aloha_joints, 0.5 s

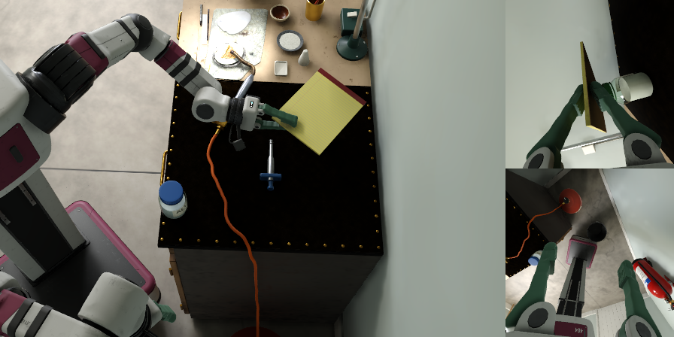R joints 109 6 11 -157 115 -158, 536 12 1176, 0 0 -100, 0 -100 0, 100. L joints -34 53 81 -88 -34 66, 314 608 892, 79 60 -10, -8 -7 -99, 4. Torso joints 750. Camera 768 -8 2116, -31 34 -89, 69 73 3
[-0.588, 0.931, 1.415, -1.528, -0.602, 1.151, 0.04, 1.910, 0.099, 0.197, -2.741, 2.008, -2.762, 1.00, 0.750]

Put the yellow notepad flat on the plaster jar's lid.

[-0.538, 0.873, 1.320, -1.670, -0.582, 1.245, 0.00, 1.922, 0.099, 0.169, -2.742, 1.994, -2.768, 1.00, 0.750]
